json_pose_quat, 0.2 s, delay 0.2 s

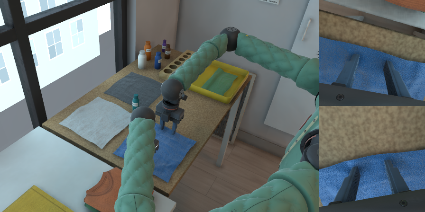R 639 95 801, 0 -1 -100, -100 -3 0, 44. L 631 305 801, -1 0 -100, 100 3 -1, 44. Base. Camera 225 941 1661, 38 -69 -62, -85 -52 6
{"right": {"position": [0.639, 0.095, 0.801], "rotation": [0.002, 0.718, -0.696, 0.002], "gripper": 0.044}, "left": {"position": [0.631, 0.305, 0.801], "rotation": [0.002, -0.696, -0.718, 0.003], "gripper": 0.044}, "base": [0.000, 0.000, 0.000]}

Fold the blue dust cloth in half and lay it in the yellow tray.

{"right": {"position": [0.638, 0.094, 0.795], "rotation": [-0.001, 0.718, -0.696, -0.001]}, "left": {"position": [0.631, 0.305, 0.795], "rotation": [-0.001, -0.696, -0.718, 0.001]}}
